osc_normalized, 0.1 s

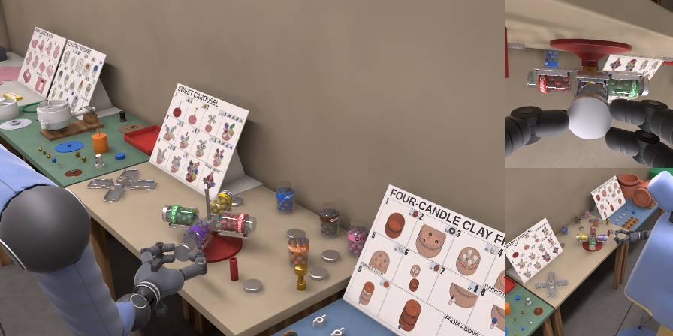R 572 -382 89, 78 62 -6, -62 79 0, 34, tips 0 -30 159, 15 28 160, -15 27 160. Base. Camera -5 -1582 899, 50 76 -41, 82 -57 -5

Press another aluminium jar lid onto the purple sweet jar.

[0.000, 0.000, 0.000, 0.000, 0.000, 0.000, 0.75, 0.000, 0.000, 0.000, 0.000, 0.000, 0.000, 0.000, 0.000, 0.000, 0.000, 0.000, 0.000]
